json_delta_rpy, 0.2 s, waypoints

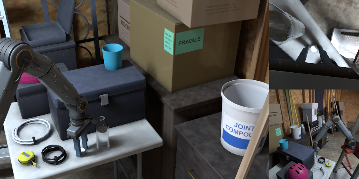R 576 -114 754, 1 0 -100, -100 6 -1, 46. Camera -519 -808 1854, 80 31 -51, 36 -93 -1

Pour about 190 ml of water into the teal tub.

{"arm": {"position": {"x": -0.1, "y": 0.0, "z": 9.9}, "rotation": {"roll": 0.1, "pitch": -0.5, "yaw": -0.5}, "grip": 0.39}}
